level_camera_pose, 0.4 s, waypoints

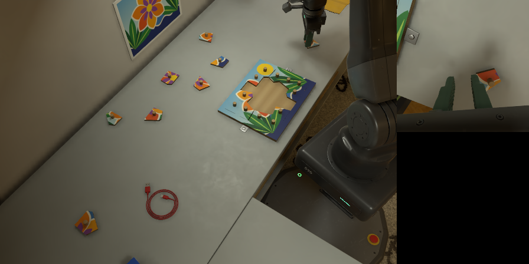R 334 871 958, 5 100 -1, 5 1 100, 25. Base. Camera 937, -6 83 55, 100 8 0
R584718489505600499505501600025 B500500500

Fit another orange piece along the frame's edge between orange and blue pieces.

R592721502500600500485500599025
